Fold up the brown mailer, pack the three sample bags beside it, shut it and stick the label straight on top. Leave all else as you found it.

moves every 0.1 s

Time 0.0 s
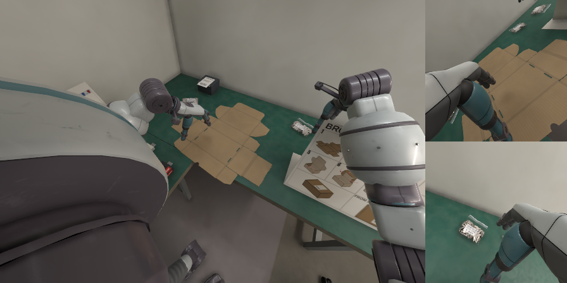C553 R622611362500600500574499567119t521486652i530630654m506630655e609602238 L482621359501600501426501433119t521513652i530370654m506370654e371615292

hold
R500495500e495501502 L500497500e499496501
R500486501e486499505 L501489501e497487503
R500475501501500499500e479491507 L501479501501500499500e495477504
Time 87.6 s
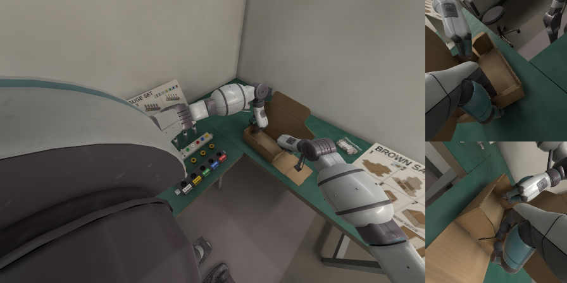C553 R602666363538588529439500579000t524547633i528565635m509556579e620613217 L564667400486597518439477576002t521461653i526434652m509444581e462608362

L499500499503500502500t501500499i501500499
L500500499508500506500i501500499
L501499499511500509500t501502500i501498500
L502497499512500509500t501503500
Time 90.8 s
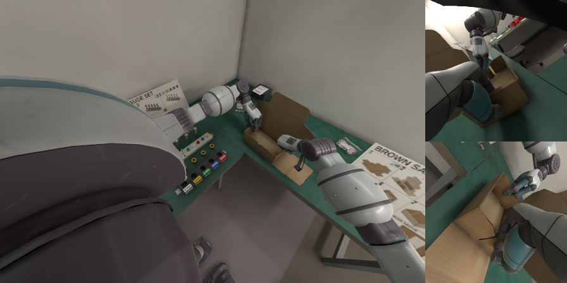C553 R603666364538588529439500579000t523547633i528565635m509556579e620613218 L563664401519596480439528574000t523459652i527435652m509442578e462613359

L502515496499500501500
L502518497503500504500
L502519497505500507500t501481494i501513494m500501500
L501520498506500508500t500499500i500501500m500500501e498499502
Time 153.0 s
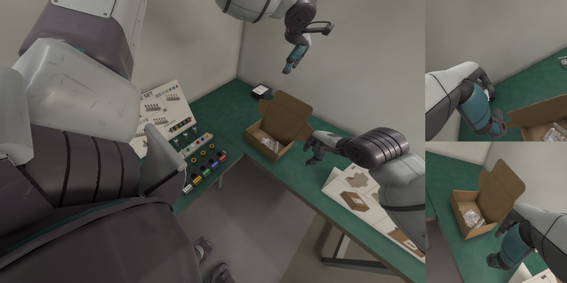C553 R601628329500600500520500598028t521524654i522591655m508555593e639589197 L587577408500600500435500424028t524475633i525408635m508446593e457497375

Le511471488
Le509475489
hold
hold
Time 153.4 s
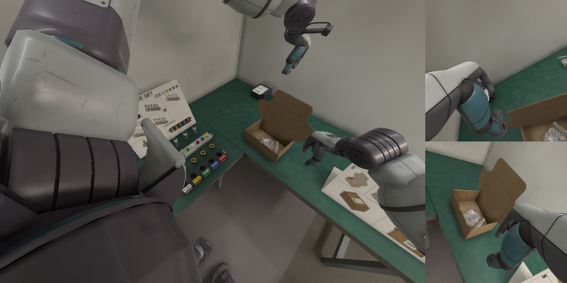C553 R601628329500600500520500598028t521524654i522591655m508555593e639589197 L586577408500600500435500424028t524475633i525408635m508446593e460487371

hold
hold
L500500500
hold
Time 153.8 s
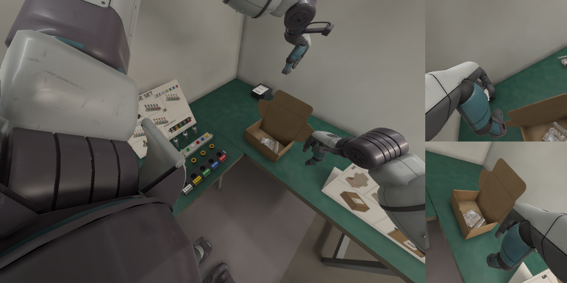C553 R601628329500600500520500598028t521524654i522591655m508555593e639589197 L586577408500600500435500424028t524475633i525408635m508446593e460487371

R498500500 B501500499
R496500500 B502500498
R494500501500499500500 B503500496
R493500501 B504500495
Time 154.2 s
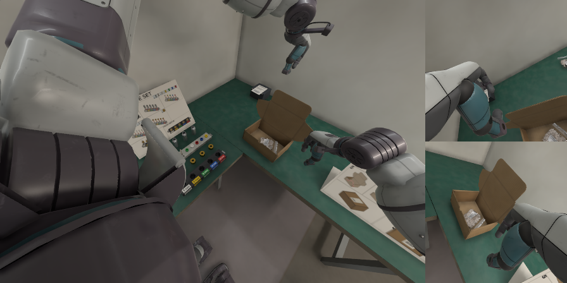C553 R599628330500600500519500598028t521524654i522591655m508555593e639590198 L586577408500600500435500424028t524475633i525408635m508446593e460487371

R492500501500498500500 B506501494
R490501501 B507501493
R488501502500498500500 B508500491
R486501502499498500500 B509500490
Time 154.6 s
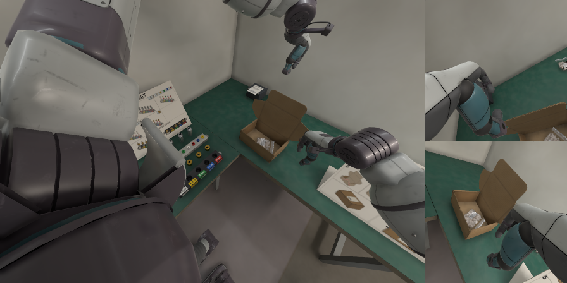C553 R594628330500600500516500599028t521524654i522591655m508555593e638590199 L586577408500600500435500424028t524475633i525408635m508446593e460487371

R485500501500498500500 B510501489
R483500501500497500500 B510501487
R481500501500497500500 B511500486
R480499502500497500500 B513500486
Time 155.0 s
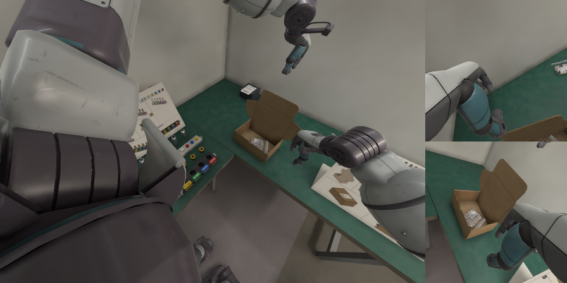C553 R588628330500600500513500599028t521524654i522591655m508555593e637592202 L586577408500600500435500424028t524475633i525408635m508446593e460487371

R479500501500497500500 B514501485
R478501501500497500500 B514501484
R476501501500497500500 L500501501 B515501483
R474500500500496500500 B515501482
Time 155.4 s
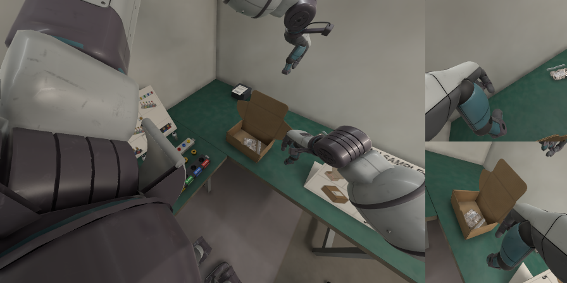C553 R577628330500600501508499600028t521524654i522591655m508555593e635594207 L586577408500600500435500424028t524475633i525408635m508446593e459487370

R474500499500496500500 B516501482
R474500499500496500500e497502512 B516501481
R473500499500496500500 B517500481
R472500499499496501500 B517500480
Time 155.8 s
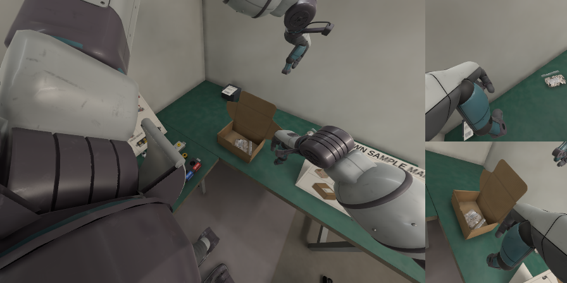C553 R565628330500600500502500600028t521524654i522591655m508555593e633595212 L586577408500600500435500424028t524475633i525408635m508446593e458487370

R472500498499496501500 B518501480
R472500498500496500500 B518501480
R472501497500496500500 B517501480
R472501497500496500500 B517501480
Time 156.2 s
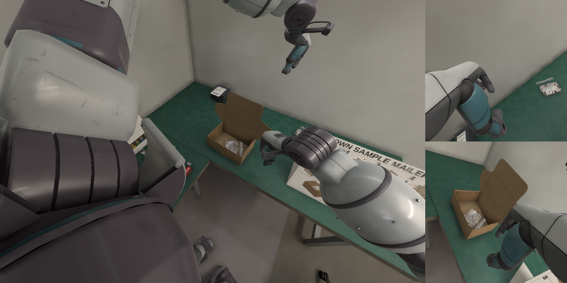C553 R553628328500600500496500600028t521524654i522591655m508555593e630598217 L586577408500600500435500424028t524475633i525408635m508446593e458487370

R471500496500495500500 B517501480
R472499496500495500500e494502513 B518501480
R474500496500496500500e494502513 B517501481
R474500496500496500500e493503513 B517501481
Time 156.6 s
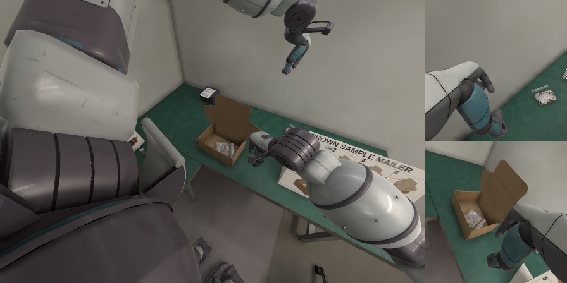C553 R543628327500600501490500600028t521524654i522591655m508555593e627599222 L586577408500600500435500424028t524475633i525408635m508446593e460487371

R474501495500496501500 B516501481
R475499495500496500500 B516501482
R476500494500497500500 B515500483
R476500494500497500500 B515500483
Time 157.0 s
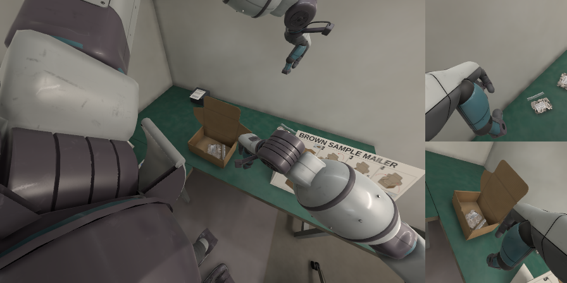C553 R531628324500600501485500599028t521524654i522591655m508555593e623602228 L586577408500600500435500424028t524475633i525408635m508446593e459487370

R478500494500497500500 B514501484
R480499495500497500500 B513501485
R480500495499497500500 B513501486
R482500495499497500500 B512501486
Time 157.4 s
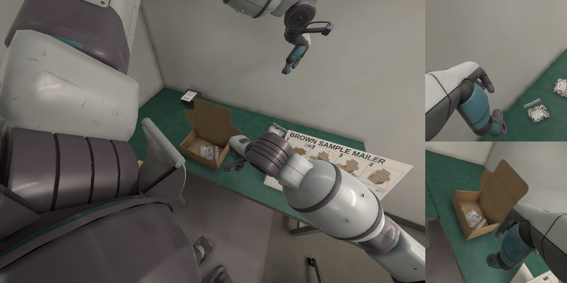C553 R523628322500600500480500598028t521524654i522591655m508555593e620604232 L586577408500600500435500424028t524475633i525408635m508446593e459487371

R483500495500497500500e495501508 B511500488
R485500495e496501507 B509500489
R487500495500498501500e496501506 B508500490
R488500496 B508501491
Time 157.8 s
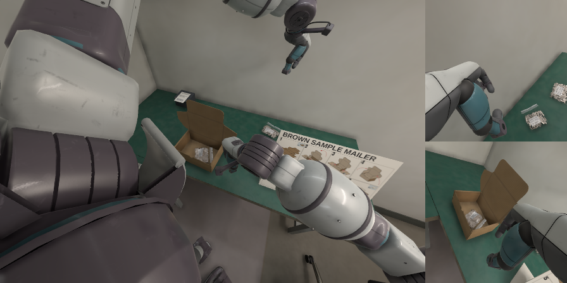C553 R517628320500600500477500597028t521524654i522591655m508555593e618604235 L586577408500600500435500424028t524475633i525408635m508446593e459487371

R489500497500498500500 B507501493
R491500498 B505500494
R494501498500499500500 B504500495
R496500497 B503500496
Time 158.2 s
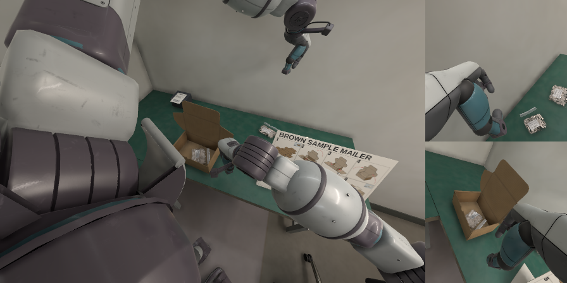C553 R513628319500600500476500597028t521524654i522591655m508555593e616605236 L586577408500600499435499424028t524475633i525408635m508446593e460487371

R498499498
hold
hold
hold
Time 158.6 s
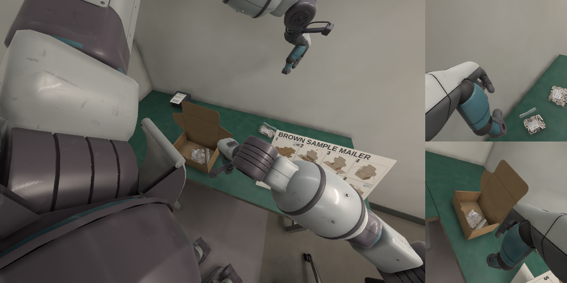C553 R513628319500600500475500597028t521524654i522591655m508555593e616605237 L586577408500600500435500424028t524475633i525408635m508446593e460487371

hold
hold
L501504500
L502524499e501523510
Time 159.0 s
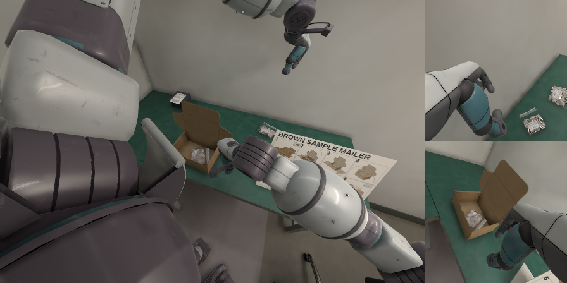C553 R513628319500600500475500597028t521524654i522591655m508555593e616605237 L587578408500600500435500424028t524475633i525408635m508446593e460488372

L503546499500499500500e500546519
L502560500e500560522
L503560501e500561519
L503559500500499499500e501556514
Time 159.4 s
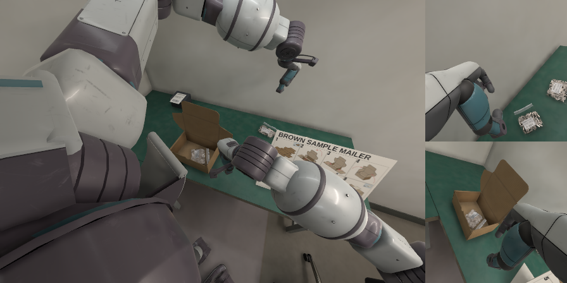C553 R513628318500600500475500597028t521524654i522591655m508555593e616605236 L588602407499600499436499423028t524475633i525408635m508446593e461509379

L503558498e506544509
L503556497501499499500e511532505
L503559497e515527503
L503558499501499499500e516527502
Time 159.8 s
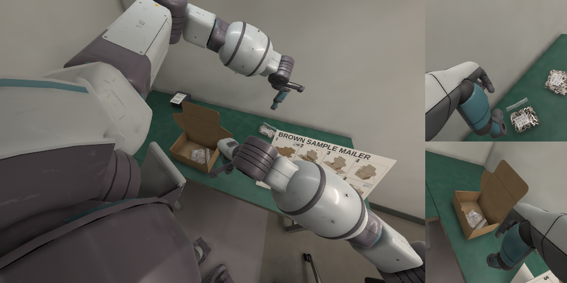C553 R513628319500600500475500597028t521524654i522591655m508555593e616605237 L589626408500600500438500422028t524475633i525408635m508446593e466525382

L504558500e517529501
L503560499500499500500e518531501
L503555499e517529500
L502535499e510519500
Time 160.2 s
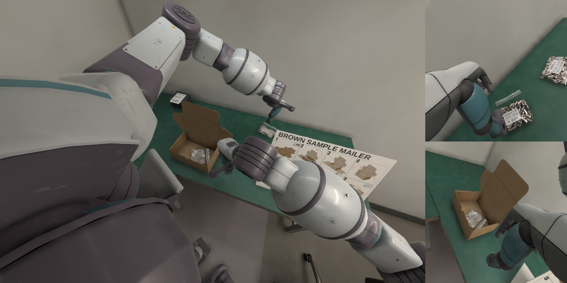C553 R513628318500600500475500597028t521524654i522591655m508555593e616605237 L590647407499600499438499421028t524475633i525408635m508446593e473537382

Le502506499
L500499499
hold
hold
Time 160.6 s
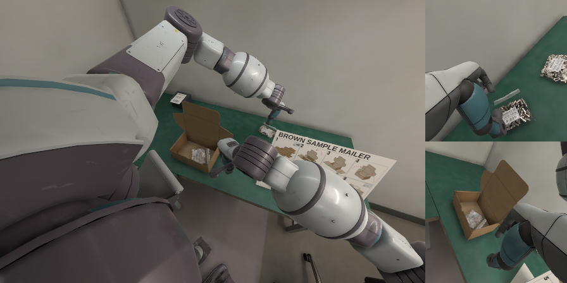C553 R513628319500600500475500597028t521524654i522591655m508555593e617605237 L591651407499600500439500421028t524475633i525408635m508446593e474539383

hold
L502499502
hold
hold
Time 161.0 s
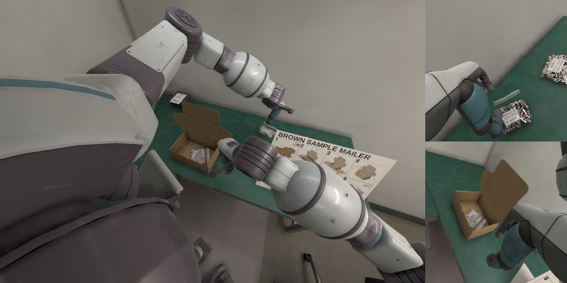C553 R513628319500600500475500597028t521524654i522591655m508555593e616605237 L591651407500600500439500421028t524475633i525408635m508446593e474539382

hold
L500522500
L500544500e512525498
L499557500e515531497
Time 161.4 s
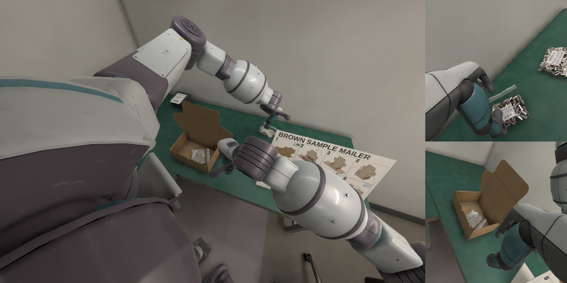C553 R513628319500600500475500597028t521524654i522591655m508555593e616605237 L591662407499600500438499421028t524475633i525408635m508446593e477544382

L501551501e514530496
L500544500e511527495
L499535499e509523496
L499520499501500499500e504514497
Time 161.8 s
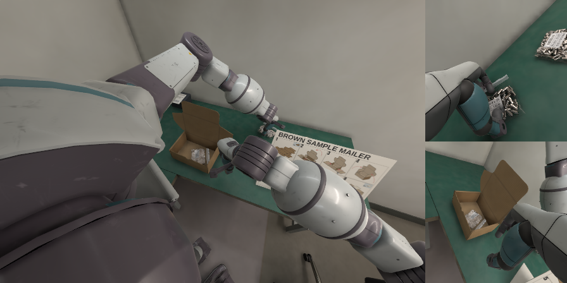C553 R513628319500600500475499597028t521524654i522591655m508555593e617605237 L592677408500600500439500421026t524475632i525409634m508446593e482554381

Lt500499501i500501500
Lt500497502i500504501
hold
Lt501501502i500500501
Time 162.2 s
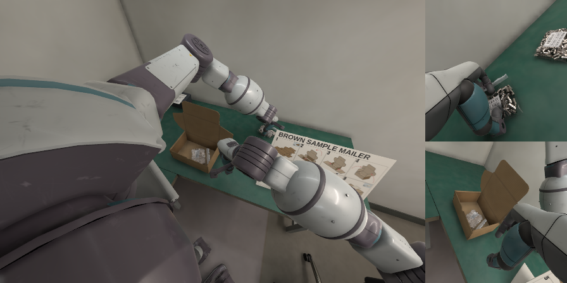C553 R513628319500600500475500597028t521524654i522591655m508555593e617605237 L592677408500600500439500421024t523473632i525411635m508446593e483555380

Lt501493500i501507499m500500498
Lt502485497i503515495m500501496
Lt502479495i503520493
Lt502481496i503518494m500500496
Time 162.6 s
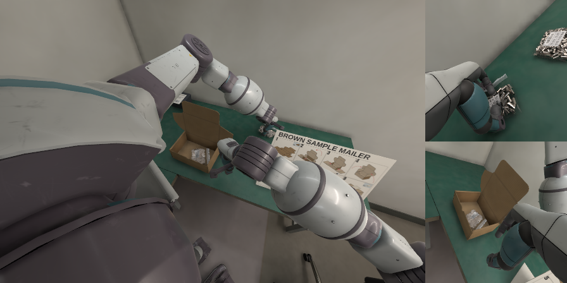C553 R513628319500600500475500597028t521524654i522591655m508555593e617605237 L591678407500600500439500421012t524465630i526420631m508446589e482555381

Lt502483496i502514495m500500496
Lt502485497i502512497m500500496
Lt502485496i502512496m500500496
Lt502485496i502513496m500500496
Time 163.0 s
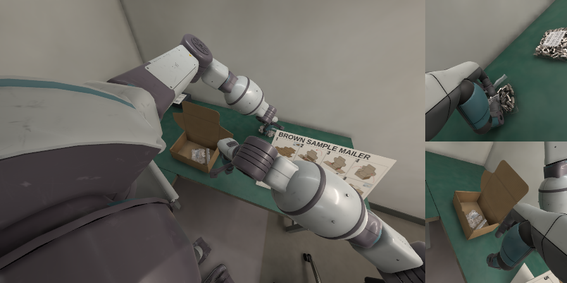C553 R513628319500600500475500597028t521524654i522591655m508555593e617605237 L591678407500600500438500421003t525459629i527424631m508446584e482555381

Lt502484495i503514495m501500496
Li502514495m501500496
Lt501484494i502514495m500499497
Lt502483494i502514495
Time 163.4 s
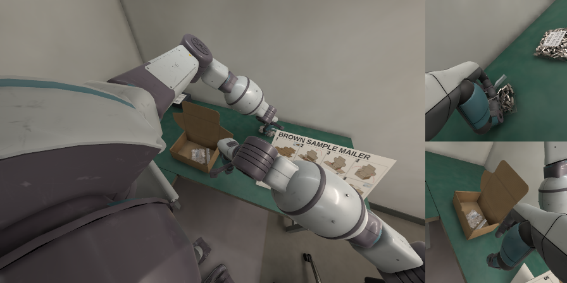C553 R513628319500600500475500597028t521524654i522591655m508555593e617605237 L591678407501600500439500421000t525457630i527428631m509446580e482555381

Lt502483494m500498498
Lt502483494i502514495
Lt502482493i502514494
Li503514494
L499509501t503482492i503515493
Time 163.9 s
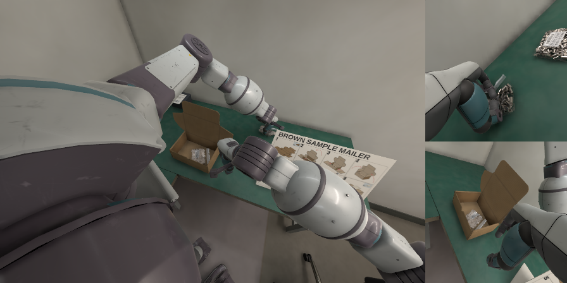C553 R513628319500600500475500597028t521524654i522591655m508555593e617605237 L591677407501600500439501421000t524455631i529430632m509444578e482555381

L499502501
L500493501t502482492
L500480502t502482492i502516492e494485503
L500466501t502481491i503517491e492477504
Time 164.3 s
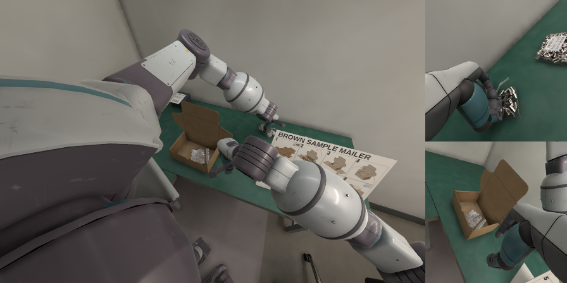C553 R513628318500600500475500597028t521524654i522591655m508555593e616605236 L590671407500600500439500421000t524452632i529430634m509444578e480552380

L500455500t503481490i503518490e489472504
L499451499t504481490i502518489e488471503
L499450499i503519488e488471502
L500451500t505481490e488472501
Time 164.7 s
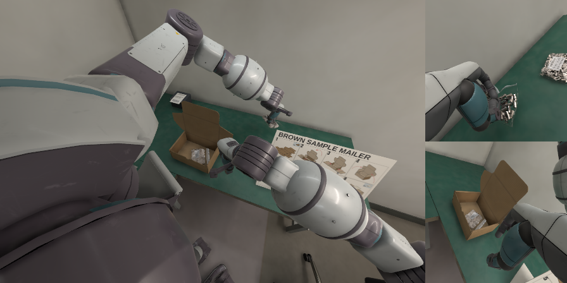C553 R513628319500600500475500597028t521524654i522591655m508555593e616605237 L591654407501600501438501421000t522451632i528431635m509444578e475541382

L500453501e489474501
L500457500i504520487e491476501
L500472499t506481489
hold
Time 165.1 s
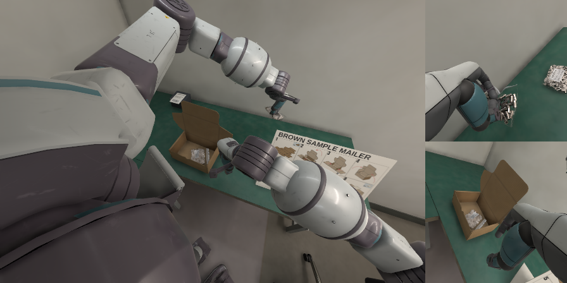C553 R513627318500600500475500597028t521524654i522591655m508555593e616605237 L591636407501600501438501421000t521451632i527431636m509444578e470531382

L500499500t506480489
hold
Lt507480489
hold
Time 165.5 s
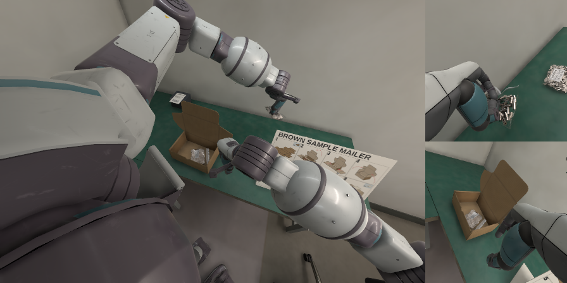C553 R513628318500600500475500597028t521524654i522591655m508555593e616605237 L590636407500600500438500421000t520451633i527431636m509444578e470531382

hold
hold
hold
hold
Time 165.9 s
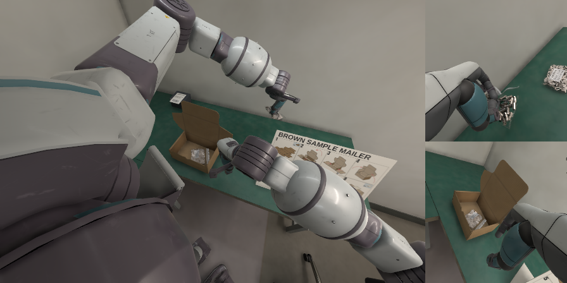C553 R513628318500600500475500597028t521524654i522591655m508555593e616605237 L590636407500600500438500421000t519451633i528431636m509444578e470531382

hold
Li504520487
hold
hold
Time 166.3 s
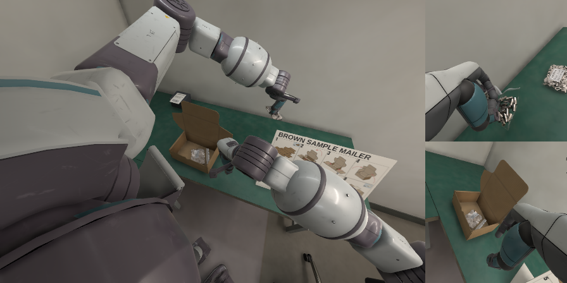C553 R513628318500600500475500597028t521524654i522591655m508555593e616605237 L590636407500600500438500421000t519451633i528432636m509444578e470531382

Lt508479488i504520486
hold
hold
hold
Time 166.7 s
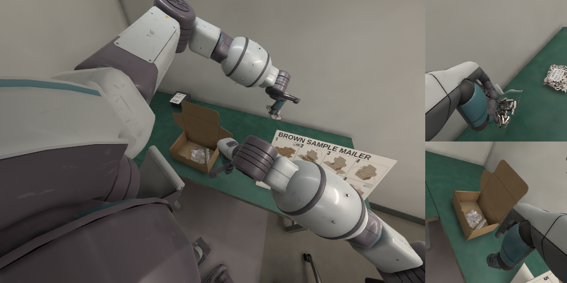C553 R513628318500600500475500597028t521524654i522591655m508555593e616605237 L590636407500600500438500421000t518450633i528432636m509444578e470531382

hold
Li504520486
hold
hold
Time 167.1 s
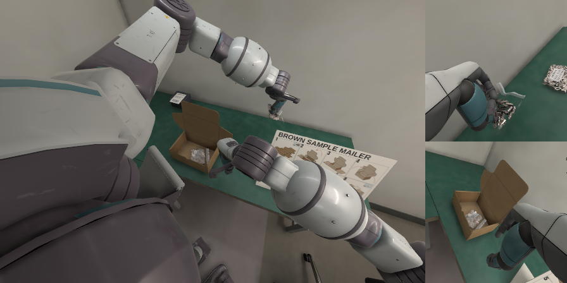C553 R513628318500600500475500597028t521524654i522591655m508555593e616605237 L590636407500600500438500421000t517450632i528432636m509444578e470531382

hold
hold
hold
hold
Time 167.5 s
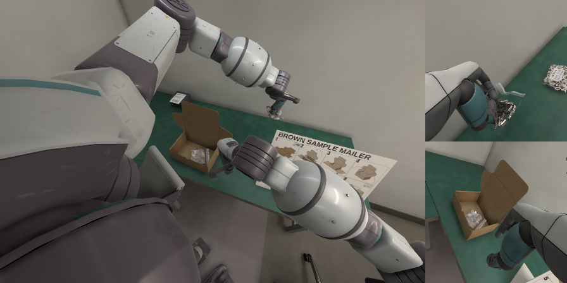C553 R513628318500600500475500597028t521524654i522591655m508555593e616605237 L590636407500600500438500421000t517450632i528433636m509444578e470531382

hold
Li504520487
hold
hold
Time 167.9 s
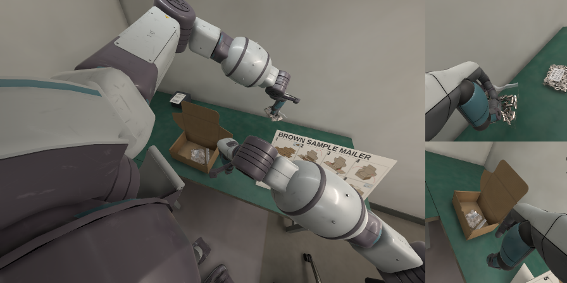C553 R513628318500600500475500597028t521524654i522591655m508555593e616605237 L590636407500600500438500421000t525451633i527431637m509444578e470531382

Li505521485
Lt502478487
hold
Li505523484
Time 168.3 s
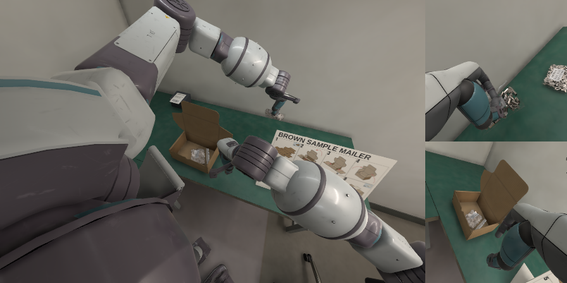C553 R513628318500600500475500597028t521524654i522591655m508555593e616605237 L590636407500600500438500421000t528449633i527429638m509444578e470531382

hold
hold
hold
hold
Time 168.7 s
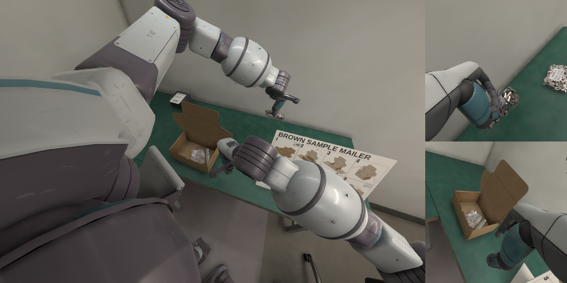C553 R513628318500600500475500597028t521524654i522591655m508555593e616605237 L590636407500600500438500421000t529449632i527429639m509444578e470531382

Lt499481489
hold
hold
hold
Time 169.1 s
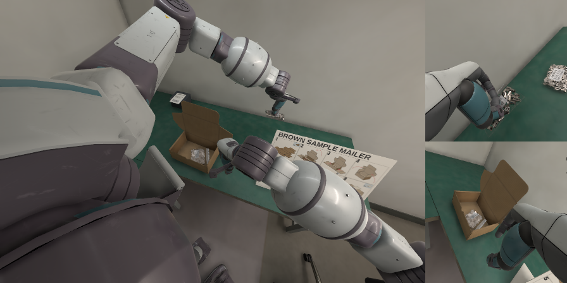C553 R513628318500600500475500597028t521524654i522591655m508555593e616605237 L590636407500600500438500421000t530449633i527429639m509444578e470531382

hold
hold
hold
hold
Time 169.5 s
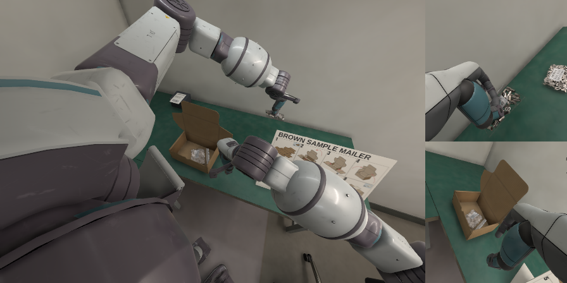C553 R513628318500600500475500597028t521524654i522591655m508555593e616605237 L590636407500600500438500421000t530449633i527429639m509444578e470531382

hold
hold
hold
hold
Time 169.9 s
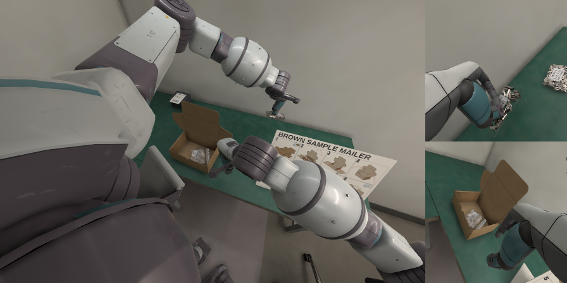C553 R513628318500600500475500597028t521524654i522591655m508555593e616605237 L590636407500600500438500421000t531448633i527429639m509444578e470531382

hold
hold
Lt497481488
Li506525482
